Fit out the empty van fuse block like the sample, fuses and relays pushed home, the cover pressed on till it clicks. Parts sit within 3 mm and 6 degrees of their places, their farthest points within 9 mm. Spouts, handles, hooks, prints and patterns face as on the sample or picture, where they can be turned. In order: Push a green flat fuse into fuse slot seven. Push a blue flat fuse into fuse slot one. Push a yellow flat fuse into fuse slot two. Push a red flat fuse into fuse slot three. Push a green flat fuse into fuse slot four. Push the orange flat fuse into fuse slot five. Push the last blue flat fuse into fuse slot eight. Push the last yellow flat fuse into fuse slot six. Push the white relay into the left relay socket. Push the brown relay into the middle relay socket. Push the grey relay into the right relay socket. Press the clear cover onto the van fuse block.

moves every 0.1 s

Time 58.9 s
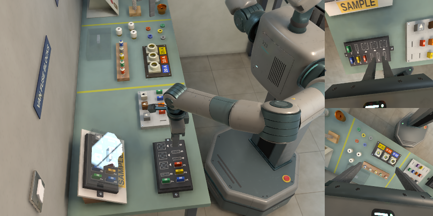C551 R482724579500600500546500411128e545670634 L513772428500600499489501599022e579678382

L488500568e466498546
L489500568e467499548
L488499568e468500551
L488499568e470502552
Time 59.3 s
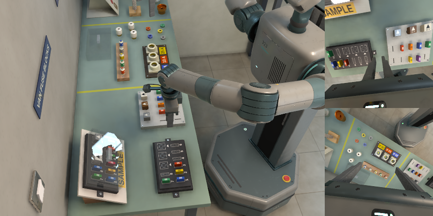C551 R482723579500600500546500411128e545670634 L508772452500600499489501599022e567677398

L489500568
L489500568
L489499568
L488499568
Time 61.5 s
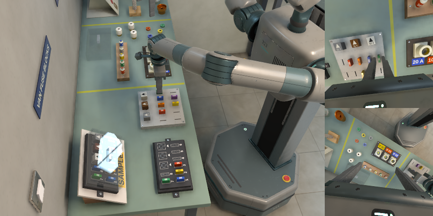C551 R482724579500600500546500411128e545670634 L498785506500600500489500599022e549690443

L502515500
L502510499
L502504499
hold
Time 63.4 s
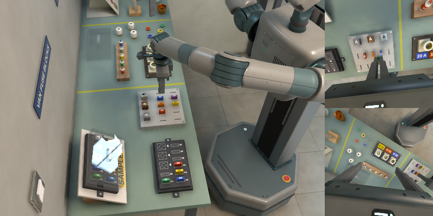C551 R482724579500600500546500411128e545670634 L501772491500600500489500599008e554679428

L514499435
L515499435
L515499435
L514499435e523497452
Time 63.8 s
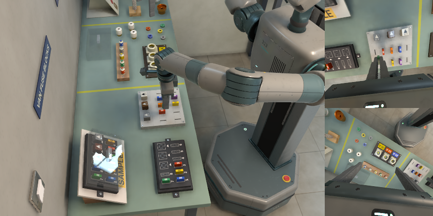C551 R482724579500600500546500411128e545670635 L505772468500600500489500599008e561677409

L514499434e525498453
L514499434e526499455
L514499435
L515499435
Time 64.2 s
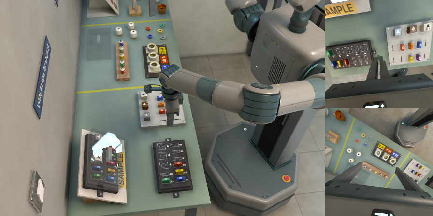C551 R482724579500600500546500411128e545670634 L510772446500600500489500599008e571676392

L514499435
L514501436
L513509443
L511518454
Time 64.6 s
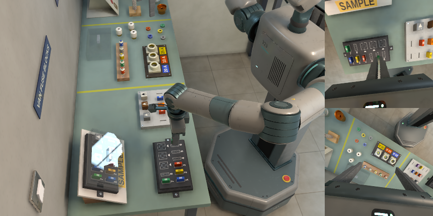C551 R482724579500600500546500411128e545670635 L514773424500600500489500599008e581678378

L507522471e507513486
L503521486
L501515496
L501510500
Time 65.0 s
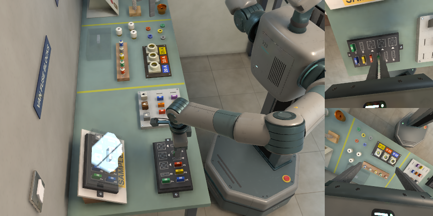C551 R482724579500600500546500411128e545670635 L516780417501600500489500599008e583682374

hold
hold
hold
hold
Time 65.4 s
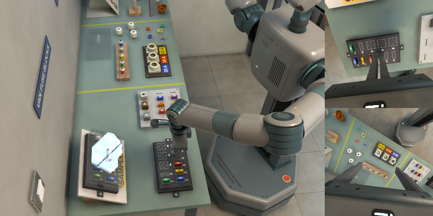C551 R482724579500600500546500411128e545670635 L516781417500600500489500599008e583683374

hold
L502502499
L502506499
L502510499
L501511499
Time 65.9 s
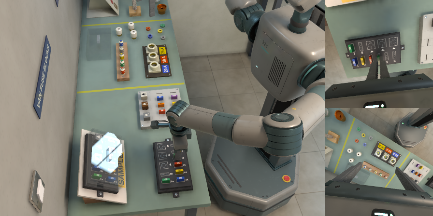C551 R482724579500600500546500411128e545670635 L516784417500600500489500599008e583684374

L501508500
hold
hold
hold
L502508499
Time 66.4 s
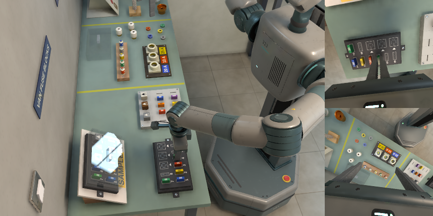C551 R482724579500600500546500411128e545670634 L516785417500600500489500599008e582685374

L502513499
L502517499
L502519499
L502520499
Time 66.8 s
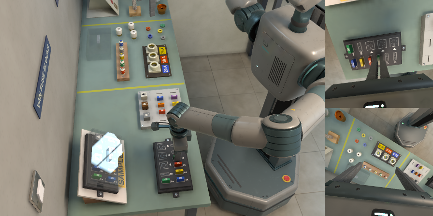C551 R482723580500600500546500411128e545670634 L516786417499600500489500599008e582686374

hold
L502508499
L502500499
L502498499
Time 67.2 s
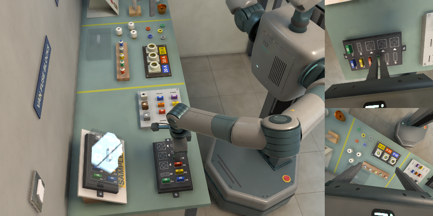C551 R482724579500600500546500411128e545670634 L516787417500600500489500599008e582687374

hold
L502497500
hold
hold
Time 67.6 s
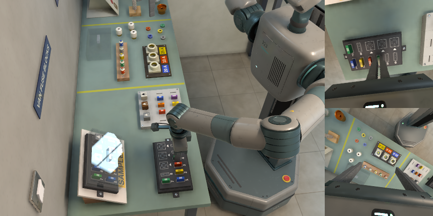C551 R482724579500600500546500411128e545670635 L516787417500600500489500599008e582686374

L502499500500500500500
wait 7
L502499500500500500514
hold
hold
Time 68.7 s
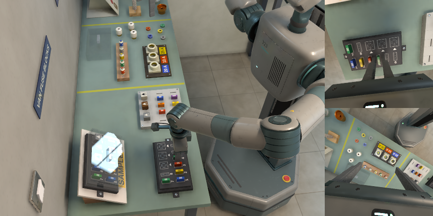C551 R482724579500600500546500411128e545670635 L516787417500600500489500599022e582686374

L501491499
L501479500
L499465508
L497458522
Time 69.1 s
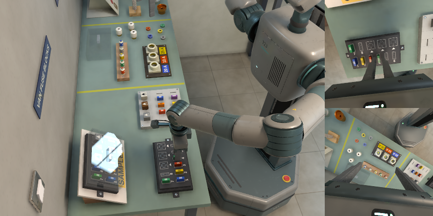C551 R482724579500600500546500411128e545670635 L516781417500600500489500599022e583683374

L492464539
L489478553
L487492561e468493541
L486498564e466497545
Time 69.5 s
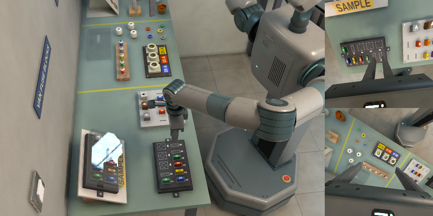C551 R482724579500600500546500411128e545670635 L512772433500600500489500599022e577678384

L486499565e467498547
L487499566e469501548
L487499565
L487499565
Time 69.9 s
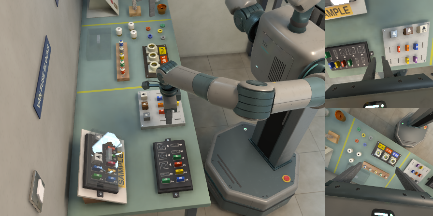C551 R482724579500600500546500411128e545670634 L507772455500600499489501599022e566677400

L487499565
L487499565
L488507559
L490518549
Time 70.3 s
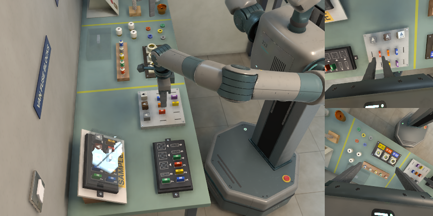C551 R482724579500600500546500411128e545670634 L502772478500600499489501599022e557679418

L494525532
L497525516
L500519504
L501512500
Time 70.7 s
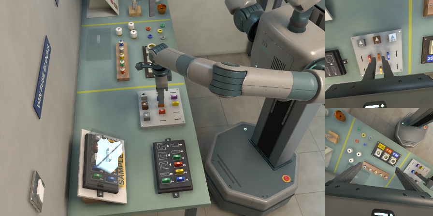C551 R482724579500600500546500411128e545670634 L499781486500600499489501599022e553685426

L502506499
hold
hold
hold
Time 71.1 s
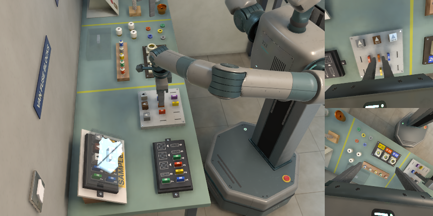C551 R482724579500600500546500411128e545670634 L500783486500600500489500599022e553686425

hold
hold
L501501500
L502507500
L502515500
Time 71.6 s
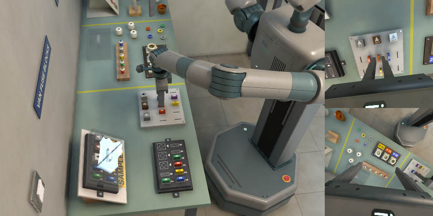C551 R482724579500600500546500411128e545670634 L500784486500600500489500599022e552687426

L502517500
L501516500
hold
L502504500
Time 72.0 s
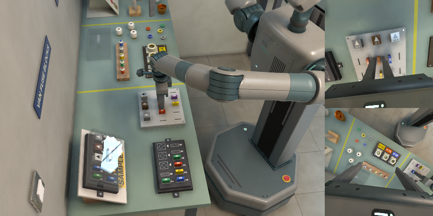C551 R482724579500600500546500411128e545670634 L500789486500600500489500599022e551690426

hold
L502499499500500500478
hold
L501499499
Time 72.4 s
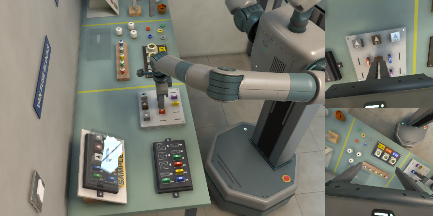C551 R482724579500600500546500411128e545670634 L500789486500600500489500599008e551690426

hold
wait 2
L502485500
L502471499500502500500e505484500
L503455493500510500500e509476494
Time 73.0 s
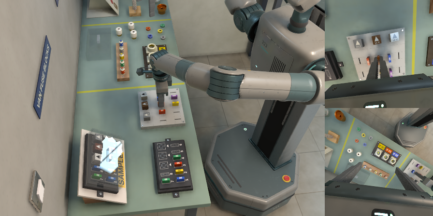C551 R482724579500600500546500411128e545670634 L500786486500600500489500599008e552688426

L505450486500520500500
L507461477500532500500
L508478470501542500500
L509494466500548499500
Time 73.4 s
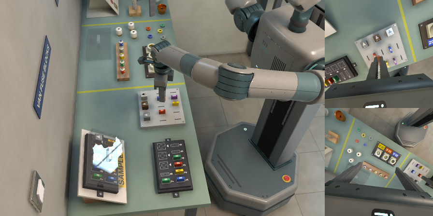C551 R482724579500600500546500411128e545670634 L502772480500600500521500598008e556682418

L509499464500550499500
L509500465500550500500
L509499465500550500500
L510499466500551500500e511510469
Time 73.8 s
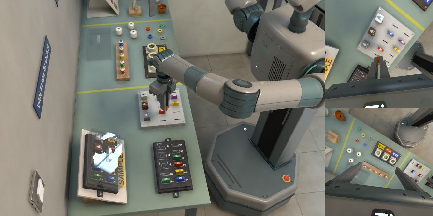C551 R482724579500600500546500411128e545670634 L504772468500600500573500569008e560686405

L510499465500551500500
L510499465500551500500
L510499466500550500500
L509499465500550500500
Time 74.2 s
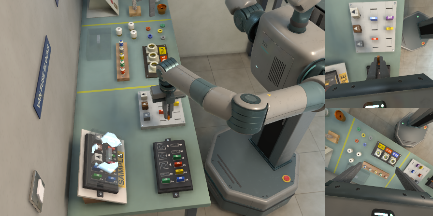C551 R482724579500600500546500411128e545670634 L507772456500600500599500515008e564689394

L509499465500550500500
L509499465500551500500e514510475
L510499465499551500500
L510499466499551500500
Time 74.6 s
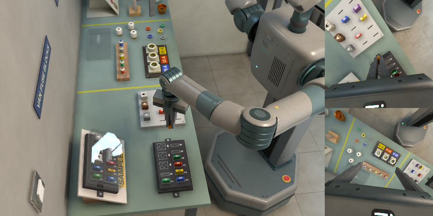C551 R482724579500600500546500411128e545670635 L510772444500600500590500456008e570693384

L510499466499550500500
L509500465500550500500
L509501466500550500500
L509507467500548500500e515513480
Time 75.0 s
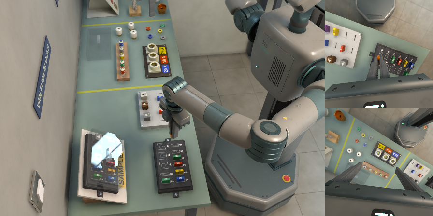C551 R482724579500600500546500411128e545670635 L513772432500600500550500413008e576697375

L508514471500542500500e513514483
L506521480499529500500
L504522490499515500500
L502518497
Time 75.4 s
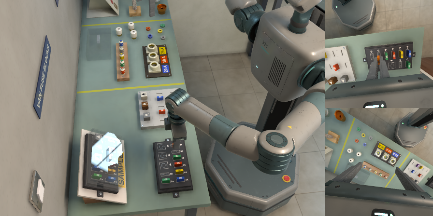C551 R482724579500600500546500411128e545670635 L515778425500600500513500401008e580701371

L502512500500501500500
hold
hold
hold
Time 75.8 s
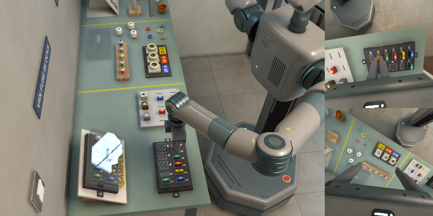C551 R482724579500600500546500411128e545670635 L515782425500600500512500401008e580703370

L501503499
L501506499
L501510499
L501511499
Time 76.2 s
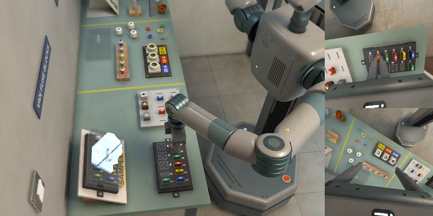C551 R482724579500600500546500411128e545670635 L515784424500600500512500401008e580704370

hold
hold
hold
hold
L502508499
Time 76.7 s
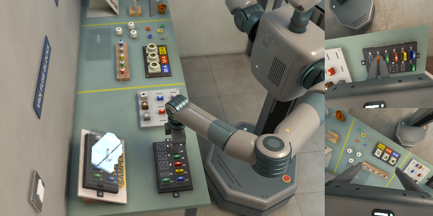C551 R482724579500600500546500411128e545670634 L515785425500600500512500401008e580705370

L502513499
L502517499
L502519499
L502520499
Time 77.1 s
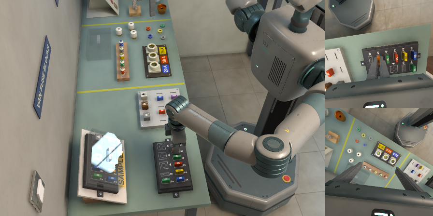C551 R482723580500600500546500411128e545670634 L515787425499600500512500401008e579707370

L502517499
L502508499
L502500499
L502498499
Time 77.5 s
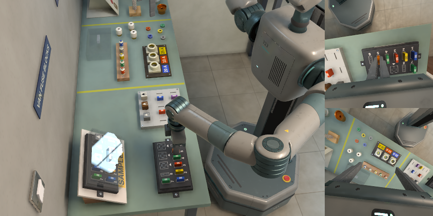C551 R482724579500600500546500411128e545670634 L515787425500600500512500401008e579707370

hold
hold
hold
hold
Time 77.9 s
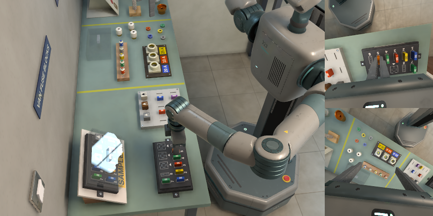C551 R482724579500600500546500411128e545670634 L515787425500600500512500401008e579707370

L502498499500500500514
hold
hold
hold
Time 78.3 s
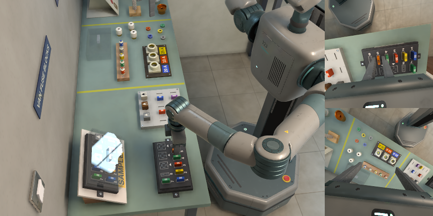C551 R482723579500600500546500411128e545670635 L515786424500600500512500401022e580707370

L501497500
L501487500
L500474503
L498462514e493478511
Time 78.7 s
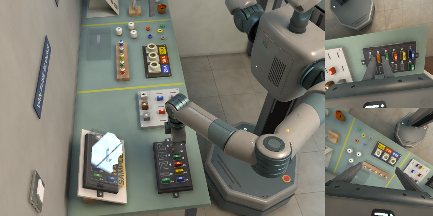C551 R482724579500600500546500411128e545670635 L515782425500600500512500401022e580705370

L494459530e485474521
L491470547
L488484559
L487495564
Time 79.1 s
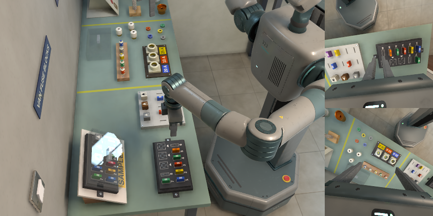C551 R482724579500600500546500411128e545670635 L511772441500600500512500401022e573698379

L486498566
L487499566
L487499566e468499554
L487499566e471498556
